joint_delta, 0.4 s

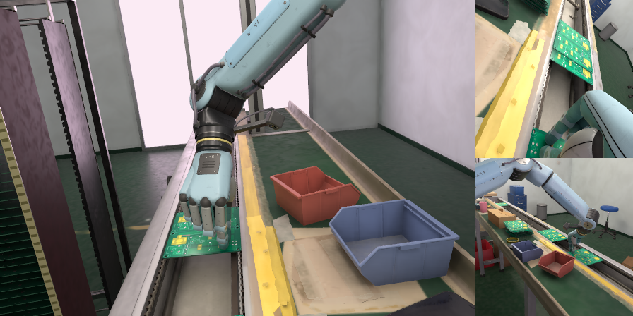R joints -61 62 -33 78 -103 -67 54, 655 482 16, 0 0 -100, -54 84 0, 0, tips 15 38 124, 16 55 126, 7 44 70, -10 40 62, -21 40 56. Torso joints 565. Camera 272 809 302, 68 -67 -30, -72 -69 -10

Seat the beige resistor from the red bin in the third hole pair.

R498490496501494495508500t500507498i501494497m500500496r500500497l500501497
